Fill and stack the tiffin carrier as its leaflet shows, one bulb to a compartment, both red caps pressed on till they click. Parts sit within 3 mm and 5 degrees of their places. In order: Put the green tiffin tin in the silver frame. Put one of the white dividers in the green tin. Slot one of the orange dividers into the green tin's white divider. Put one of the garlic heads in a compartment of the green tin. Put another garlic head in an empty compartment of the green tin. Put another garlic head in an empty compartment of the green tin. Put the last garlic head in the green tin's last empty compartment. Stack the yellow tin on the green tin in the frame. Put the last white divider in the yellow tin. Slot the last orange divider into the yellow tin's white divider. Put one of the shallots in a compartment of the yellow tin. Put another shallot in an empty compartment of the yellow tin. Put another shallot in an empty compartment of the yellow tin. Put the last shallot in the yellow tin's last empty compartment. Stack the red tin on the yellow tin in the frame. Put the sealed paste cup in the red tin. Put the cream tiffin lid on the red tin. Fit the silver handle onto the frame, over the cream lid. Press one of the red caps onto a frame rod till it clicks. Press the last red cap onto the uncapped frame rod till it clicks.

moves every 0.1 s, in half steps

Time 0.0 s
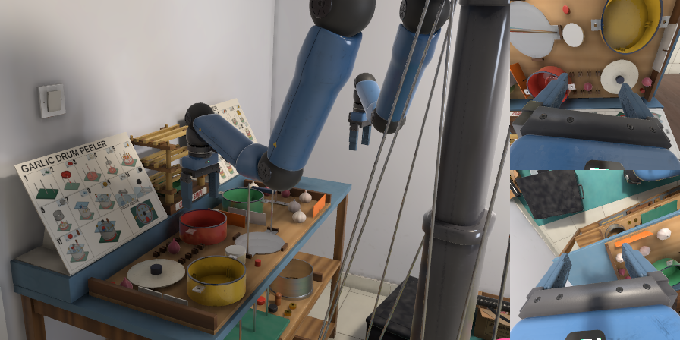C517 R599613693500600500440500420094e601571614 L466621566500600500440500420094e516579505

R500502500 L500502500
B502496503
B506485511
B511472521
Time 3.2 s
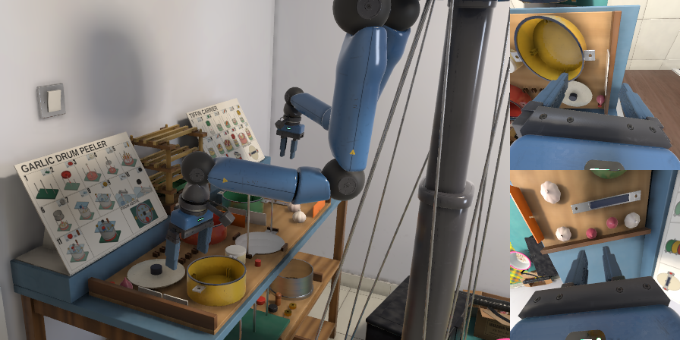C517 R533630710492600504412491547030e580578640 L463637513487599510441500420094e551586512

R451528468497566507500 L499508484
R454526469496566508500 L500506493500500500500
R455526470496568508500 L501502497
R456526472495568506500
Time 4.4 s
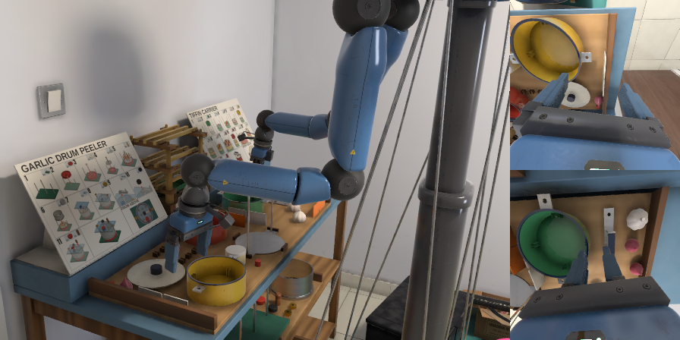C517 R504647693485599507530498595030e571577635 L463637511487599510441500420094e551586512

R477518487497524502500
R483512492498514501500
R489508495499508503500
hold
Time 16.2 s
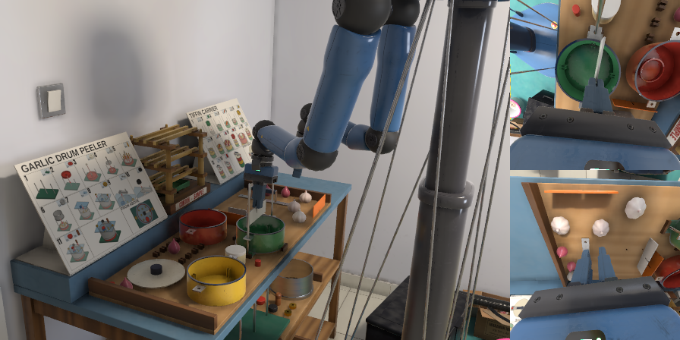C517 R541638679484599504477500403017e597586612 L506642608492598484409500541002e540579543

L516512499
hold
L501502502500502500500
hold
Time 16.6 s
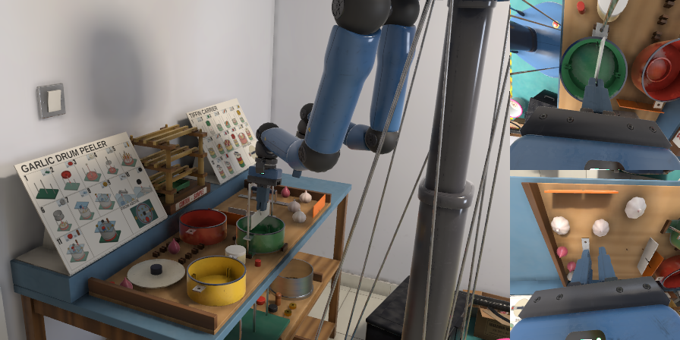C517 R541638679484599504477500403017e597586612 L508643608493598484409500542002e541579543

L500502500
hold
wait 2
L501502497496498501500
L503504493492498503500
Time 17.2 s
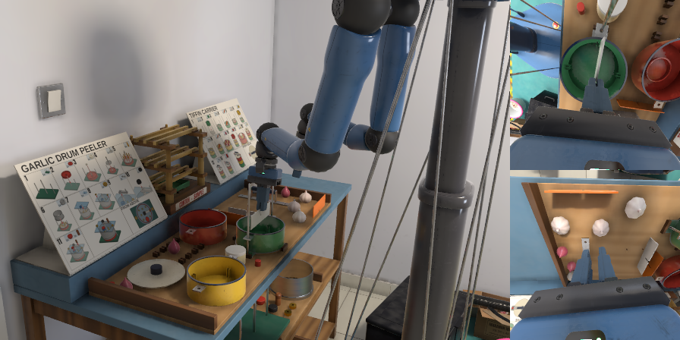C517 R541638679484599504477500403017e597586612 L509643607492598483409500541002e541579543

L502508496
L502512499
L501508502
L501506504
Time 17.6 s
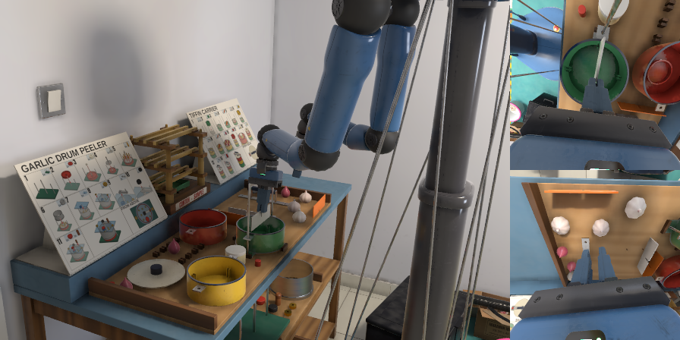C517 R541638679484599504477500403017e597586612 L509644607491598480409500541002e541579544

L501508502502498499500
L501514497505498497500
L499526496506500498500
L498536497504502499500
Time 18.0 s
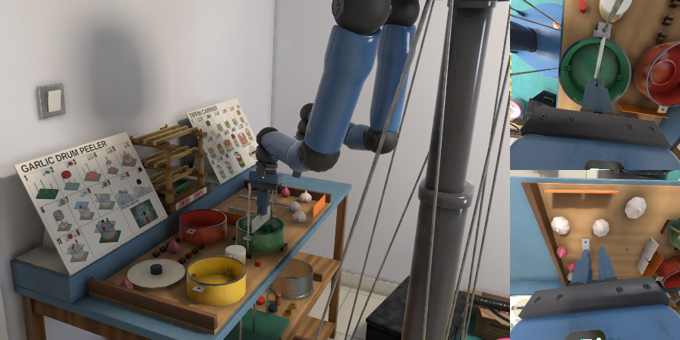C517 R541638679484599504477500403017e597586612 L509647607493598483409500541002e541579543

L499538498
L500536500502500499500
L501536502
L498534501
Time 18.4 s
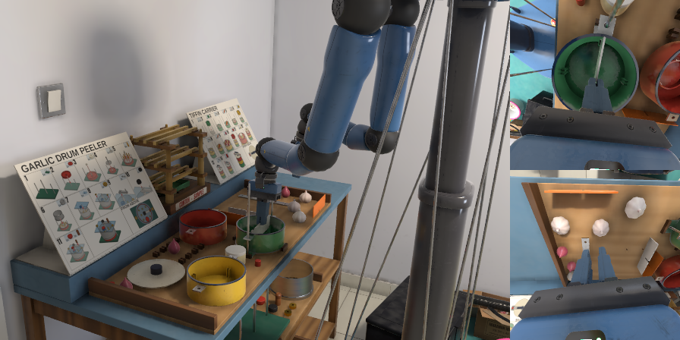C517 R541637679484599504477500403017e597586612 L509654607493599484409500541002e541579544

L500528500
L500518500
L500508500
L500504500
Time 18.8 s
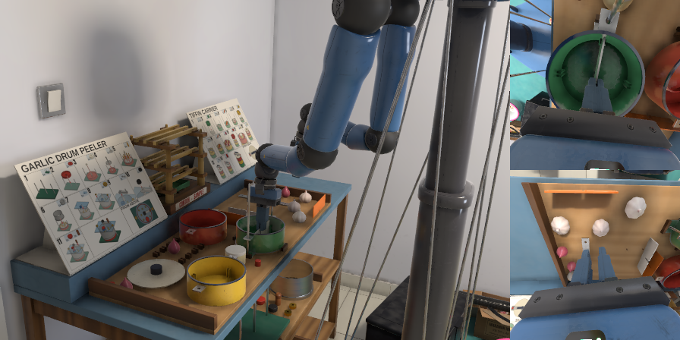C517 R541638679484599504477500403017e597586612 L509659607493598484409500541002e540578545

hold
hold
L500504500500500500512
hold
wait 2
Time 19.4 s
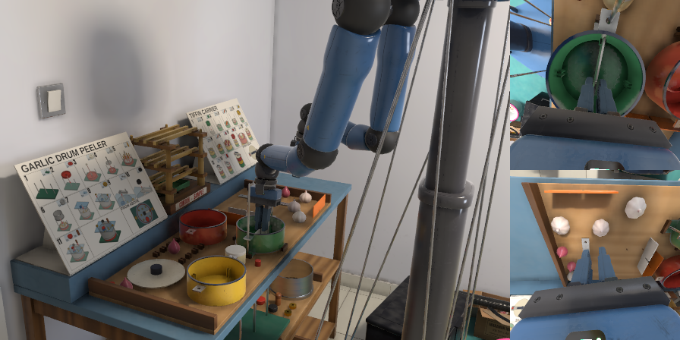C517 R541638679484599504477500403017e597586612 L509659606493598484409500541014e540578545

hold
hold
R489504495 L499492503
R474506487 L501472502
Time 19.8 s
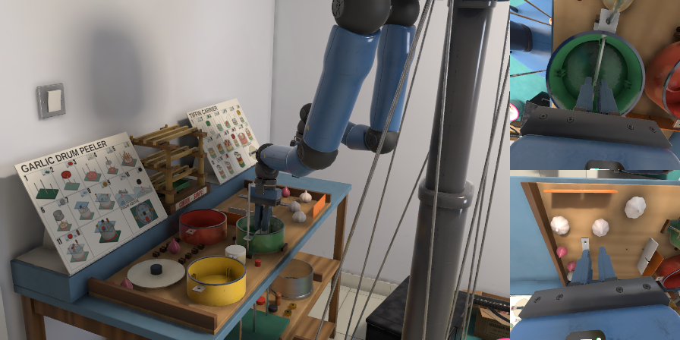C517 R541638679484599504477500403017e597586612 L509659606493598484409500541014e540578545

R449512475499502498500 L497454499501496502500
R423516463498504497500 L494444499504492502500
R407518453495506493508 L482432498507486507500
R398522447494508487500 L464418493511478512500
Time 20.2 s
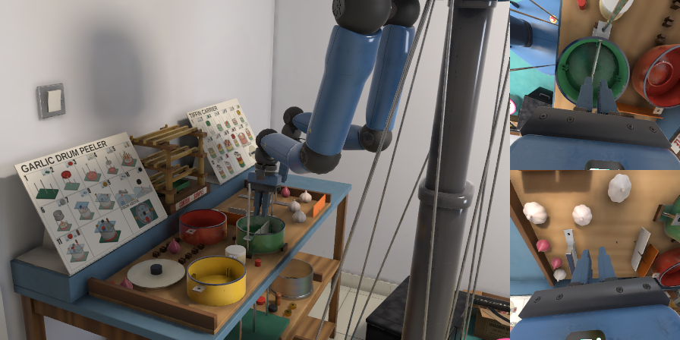C517 R525641671487599502474499404017e592585616 L507645607491599487407496535014e542580540

R397526442491510484500 L451412485515470514500
R398526437491512484500 L441412475517466515500
R401528434495512486500 L437416461518464512500
R409530434498512489500 L435424445520464511500
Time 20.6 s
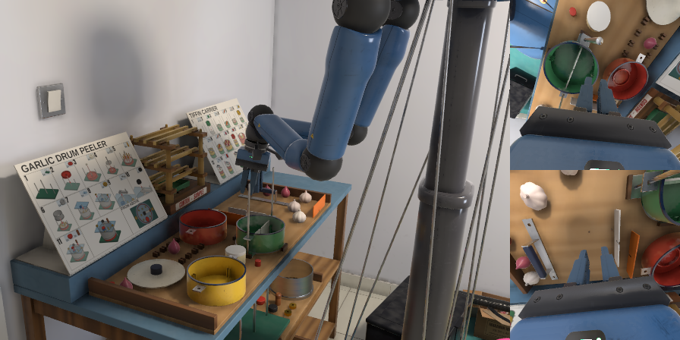C517 R505646659498600498467498406025e574581622 L497627603484599496402485514014e542582533

R422530437499512496500 L438434431520464511500
R439526440501510502500 L442444419517466508500
R458524449502508503500 L445454409516466506500
R473520460502504503500 L449462401516466506500
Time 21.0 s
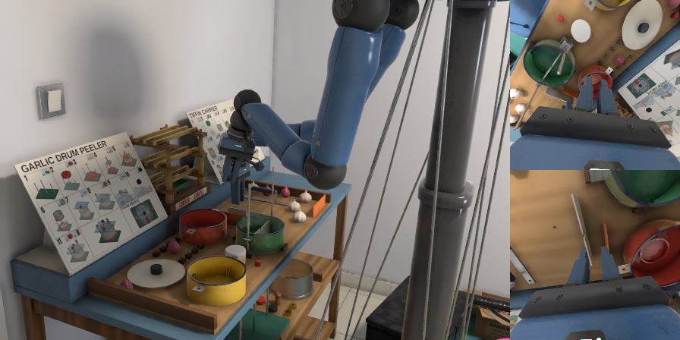C517 R488652644502600499458500409025e562577621 L482612584477597506404479482014e543584523

R482514471 L454468398518466505500
R490510482 L457472396517468503500
R494506492 L460476392517468503500
R498504497 L466480390517466500500
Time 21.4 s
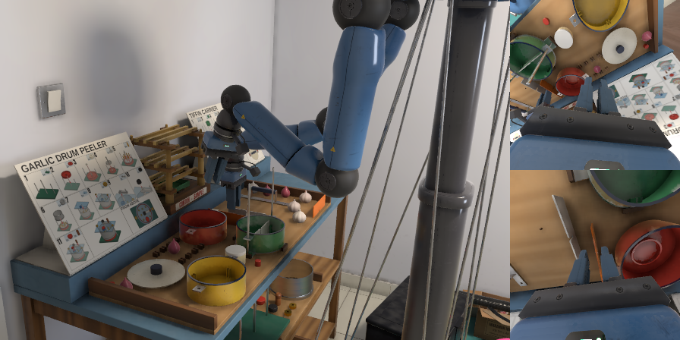C517 R486654640501600500458500409025e560576620 L472605561473595514412481456014e549585514

L472482388517466500500
L476484388519466499500
L477486389518468498500
L480488393515470497500
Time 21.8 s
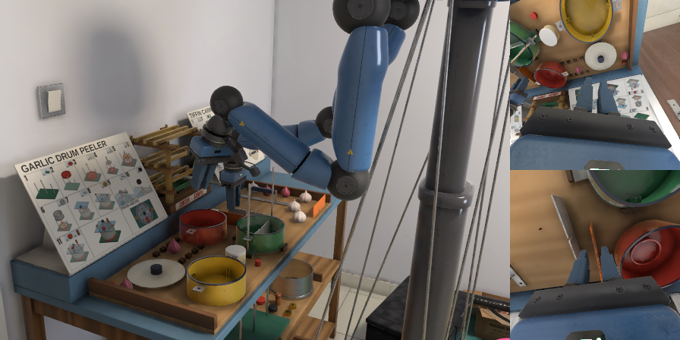C517 R486654639501600500458500409025e560576620 L467601540470593520424489436014e553586512

L482490403512474496500
L482492418511478498500
L483494434508484497500
L488496450503490498500
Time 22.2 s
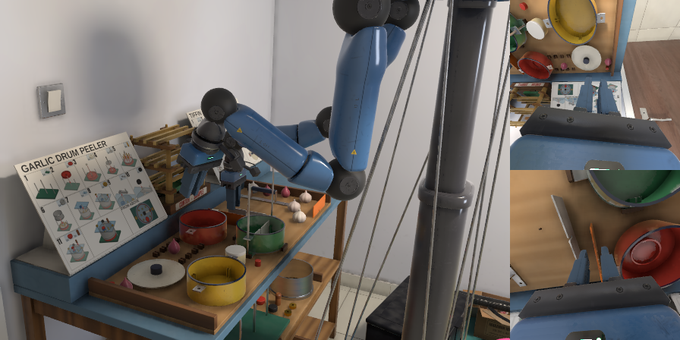C517 R486654639501600500458500409025e560576620 L464598520468592523437498423014e551586512

L491498465502492499500
L495500479
L498502489500498500500
L498502497
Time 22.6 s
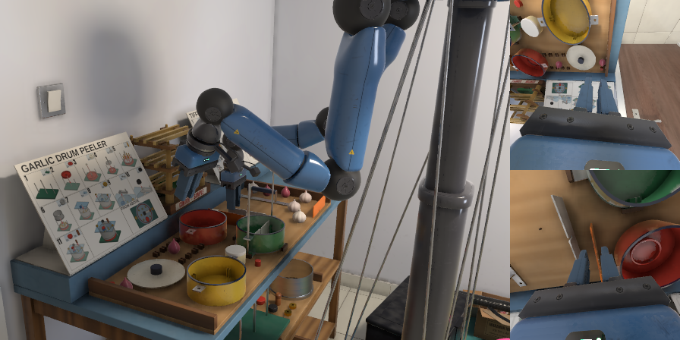C517 R486654639501600500458500409025e560576620 L462597513468592523440500420014e548585511

hold
hold
hold
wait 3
R500520500501502502500
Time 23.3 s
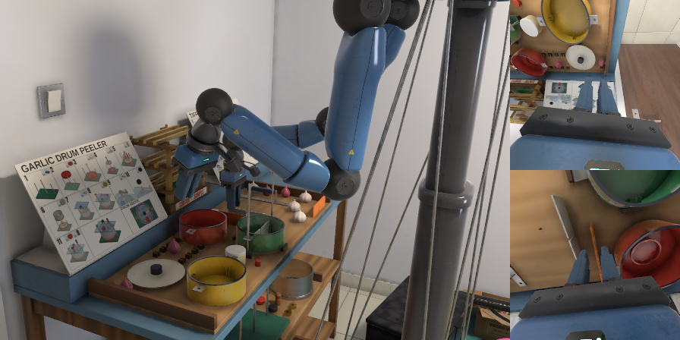C517 R486654639500600500458500409025e560576620 L462597513468592523440499420014e548585511

R500538500
R499544498
R497542499
R498536501
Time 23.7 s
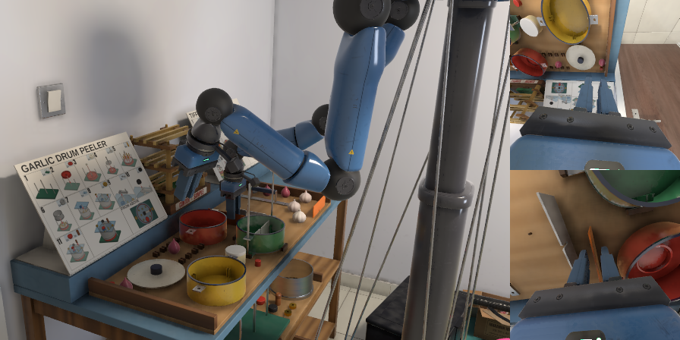C517 R486663639500600500457500410025e557575620 L462597513468592523440499420014e548585511

R500524500
R500512500
hold
hold
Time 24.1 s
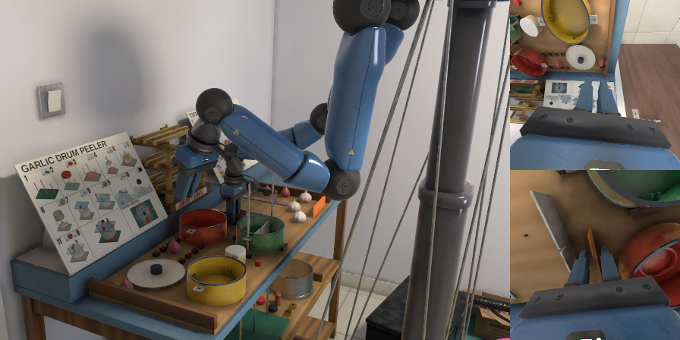C517 R486665639500600500457500410025e556574621 L462597513468592523440499420014e548585511

R500502500500500500476
hold
hold
hold
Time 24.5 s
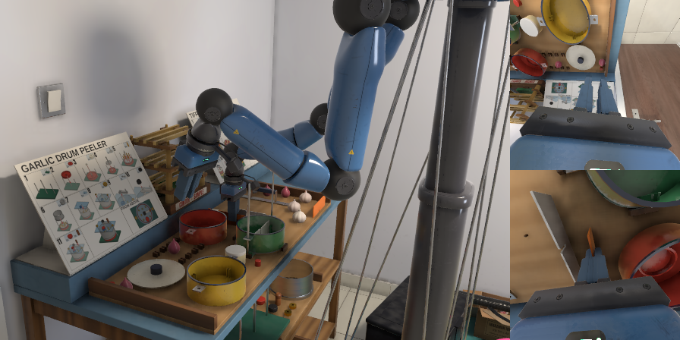C517 R486665639500600500457500410003e556574621 L462597513468592523440500420014e548585511

hold
hold
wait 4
R497504502
hold
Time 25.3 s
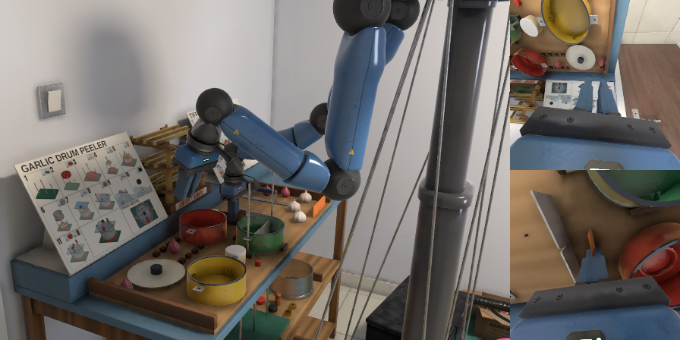C517 R485665639500600500457500410002e556574621 L462597513468592523440499420014e548585511

hold
hold
R500484500
R502460499
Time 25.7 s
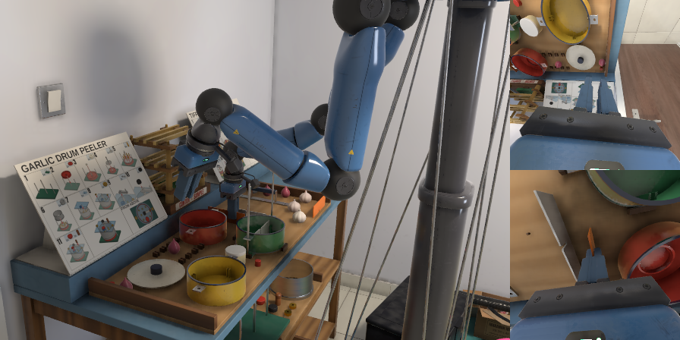C517 R486662640500600500457500410002e557574621 L461597513468592523440500420014e548585511

R512438496499500491500
R528424491499498484500
R536422478498498482500
R540432460497500485500
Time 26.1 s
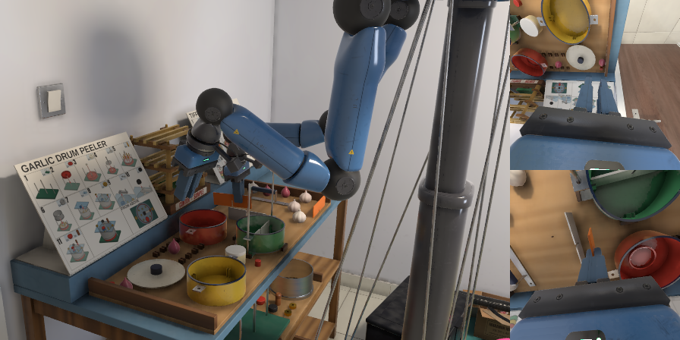C517 R491648637508600499458503409002e562578619 L462597513468592523440500420014e548585511

R539450434
R542468413500498500500
R548490401501498509500
R552506399500500514500
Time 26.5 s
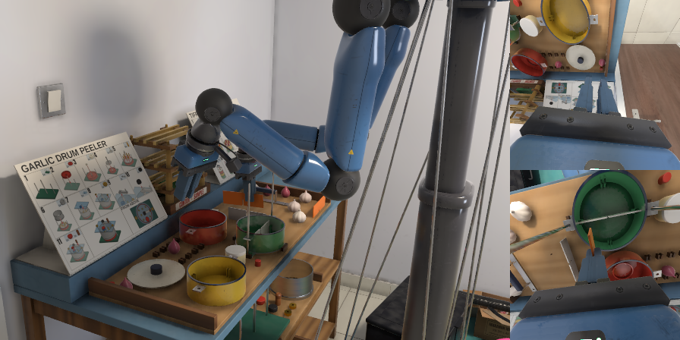C517 R500640619508600500459503409002e575582612 L461597513468592523440500420014e548585511

R554518417499500513500
R553526439498500508500
R542528459499500506500
R531526474
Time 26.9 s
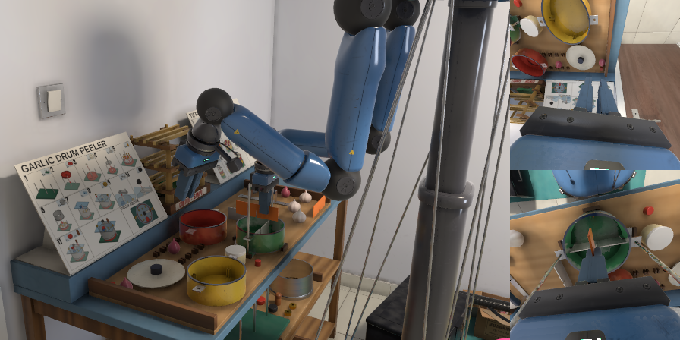C517 R511644605500600500458500409002e590585609 L462597513468592523440499420014e548585511

R520520486
R512514492
hold
hold
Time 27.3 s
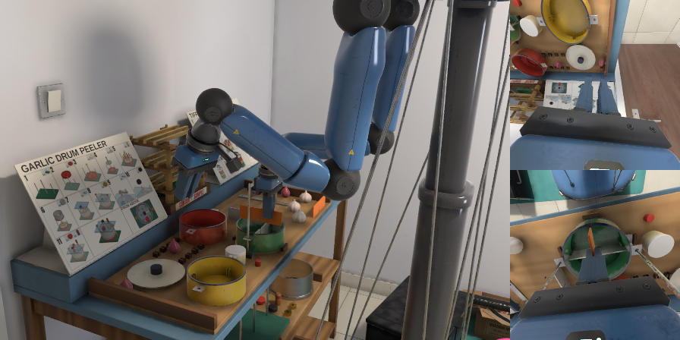C517 R514647603500600499458500409002e593585609 L462597513468592523440500420014e548585511

R500502500
hold
R500502500
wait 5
R502502499
hold
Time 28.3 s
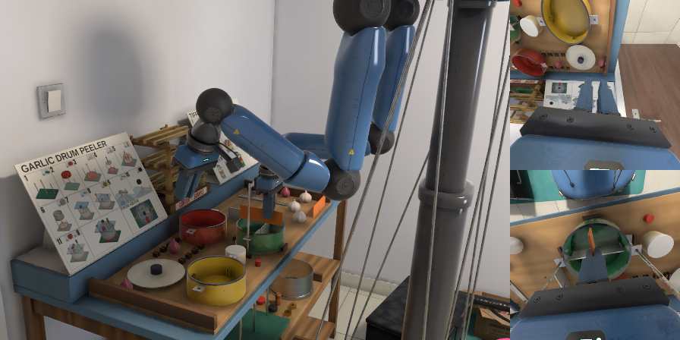C517 R514647603500600499458500409002e594585609 L462597513468592523440499420014e548585511

R500502500
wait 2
R500502500499498496500
R501504502498498494500
R501508502
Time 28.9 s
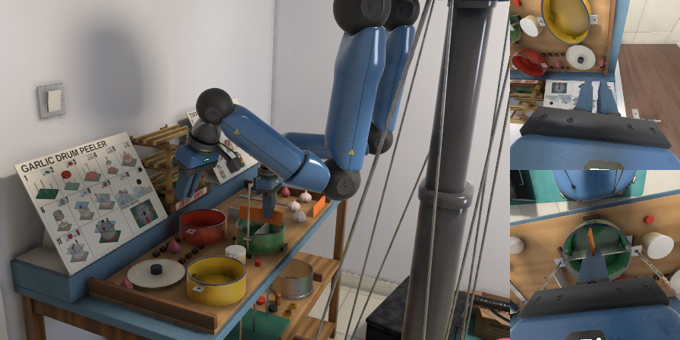C517 R514647603503600499459500409002e592585609 L462597513468592523440499420014e548585511

R500512500499500498500
hold
R498506501
R498508501501500502500
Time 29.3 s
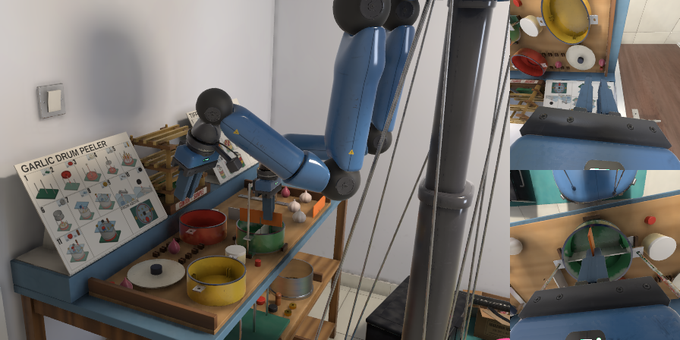C517 R514648603504600498459500409002e592585609 L462597513468592523440499420014e548585511

R500516500503500505500
R502526499502500506500
R503536498501500504500
R502538499
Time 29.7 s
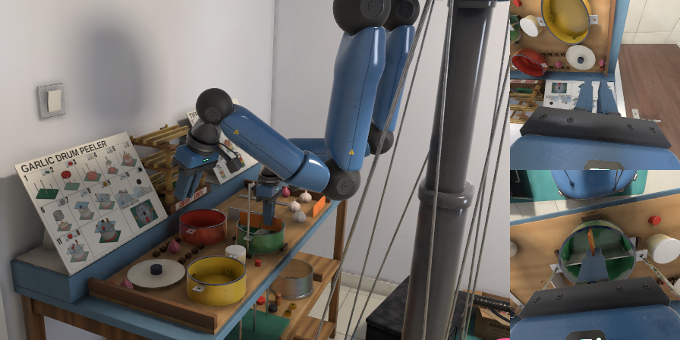C517 R514653603500600500459500409002e593585609 L462597513468592523440500420014e548585511

R500538500501500502500
R500536500
R500536500
R500528500
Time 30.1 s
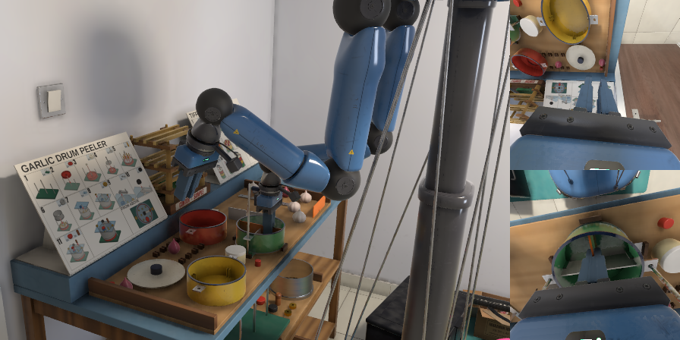C517 R514661603500600500459500409002e592585609 L462597513468592523440499420014e548585511

R500518500
hold
hold
R500504500500500500512
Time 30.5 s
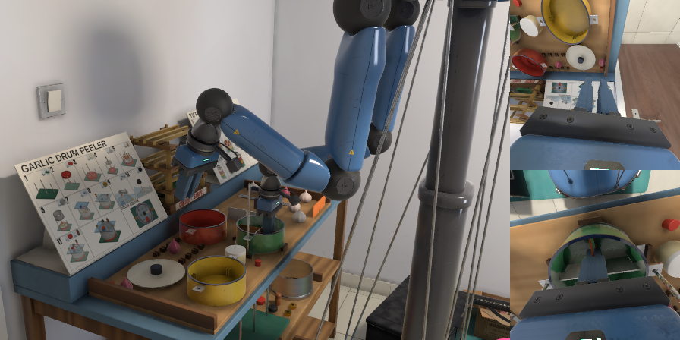C517 R514663603500600500459500409002e592585609 L462597513468592523440499420014e548585511

hold
hold
hold
R500498500
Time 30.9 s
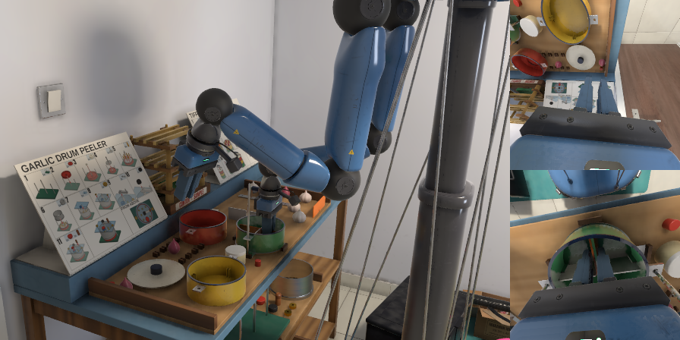C517 R514663603500600500459500409014e591585609 L462597513468592523440500420014e548585511

R500482500
R500466500
R500452500
R501444502
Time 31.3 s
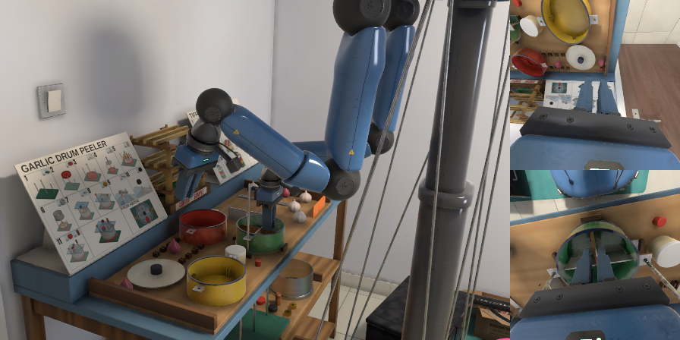C517 R514654603499600500459500409014e593585609 L462597513468592523440500420014e548585511

R509444506502498506500
R521446512503494515540
R540452526505492518540
R554460540505492518540
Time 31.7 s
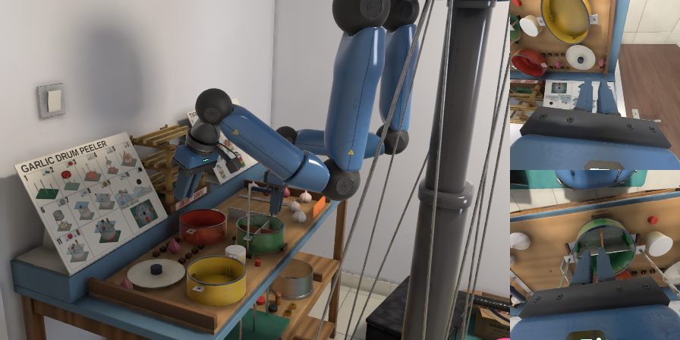C517 R521642607489599503464498407014e605585610 L461597513468592523440500420014e548585511

R562476559505490514540
R565496577505488507540
R561518589503488498539
R559532596500486490500
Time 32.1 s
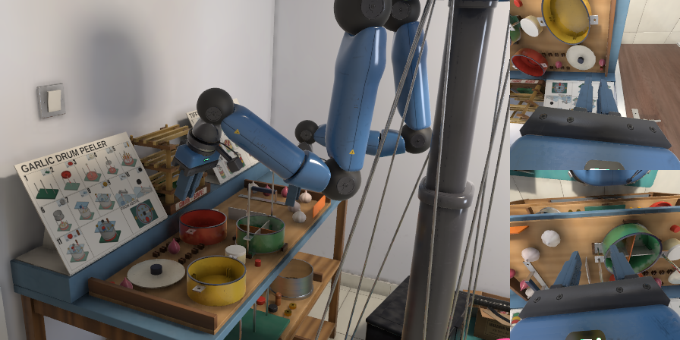C517 R533641622485599503471499404054e620583606 L462597513468592523440499420014e548585511

R549540595499486484500
R541544591498486482500
R530542579499488484500
R523538565499492488500
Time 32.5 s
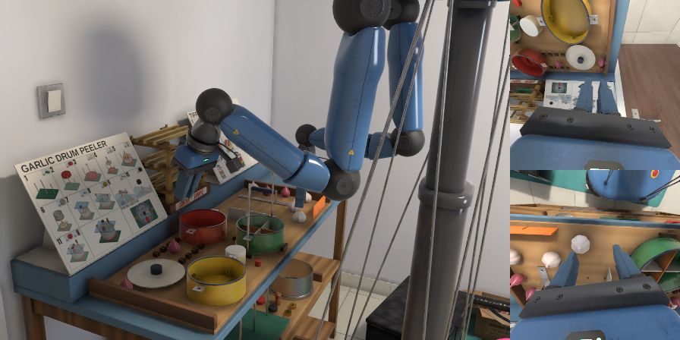C517 R542650643497600499481499402065e613584601 L461597513468592523440500420014e548585511

R514532549500496493500
R509526535501498494500
R506518523
R503512515
